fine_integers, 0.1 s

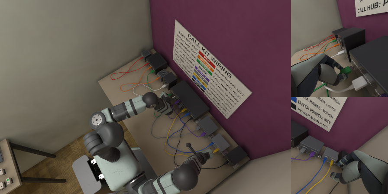R 481 -219 209, 9 21 -97, 94 -33 1, 12, tips 12 22 104, 12 57 105, 6 37 62, -8 34 55. L 571 260 51, 51 5 -86, 9 -100 -1, 5, tips 13 -27 104, 13 -51 105, 5 -38 52, -8 -35 48. Base. Camera 181 -236 1411, 16 39 -91, 83 -55 -9
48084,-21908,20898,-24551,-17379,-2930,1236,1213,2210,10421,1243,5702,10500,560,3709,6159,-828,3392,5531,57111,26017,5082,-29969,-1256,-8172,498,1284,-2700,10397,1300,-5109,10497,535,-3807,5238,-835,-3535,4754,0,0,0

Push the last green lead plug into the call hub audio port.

48084,-21904,20893,-24554,-17382,-2923,1266,1173,2176,10440,1224,5715,10494,550,3733,6093,-831,3394,5502,57715,25972,5099,-30000,-1304,-7987,0,1575,-5311,9214,1859,-2507,9219,531,-3755,5306,-833,-3538,4746,-3,-2,0
